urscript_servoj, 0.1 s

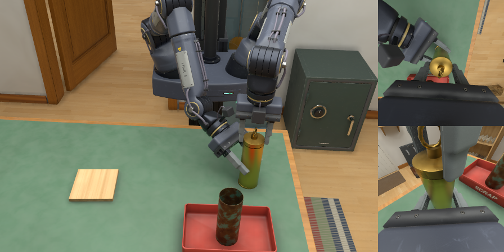R joints -25 62 -16 93 -47 -34 22, 620 77 911, 60 65 -46, 73 -68 0, 55. L joints -18 57 -3 50 -17 80 12, 618 75 1004, 0 0 -100, 15 99 0, 56. Torso joints 528. Base. Camera 1414 -120 1623, -81 2 -59, 2 100 1
servoj([-0.4364, 1.0751, -0.2836, 1.6155, -0.8264, -0.5867, 0.3898]) # right
rq_move(127) # right
servoj([-0.3165, 0.9963, -0.0518, 0.8685, -0.2976, 1.3887, 0.2042]) # left
rq_move(124) # left
set_torso([0.528])
set_base([0.000, 0.000, 0.0000])

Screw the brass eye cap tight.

servoj([-0.4366, 1.0791, -0.2834, 1.6119, -0.8278, -0.5797, 0.3926]) # right
rq_move(141) # right
servoj([-0.2761, 0.9911, 0.0409, 0.8747, -0.3695, 1.3915, -0.2712]) # left
rq_move(147) # left
set_base([0.000, 0.000, -0.0005])
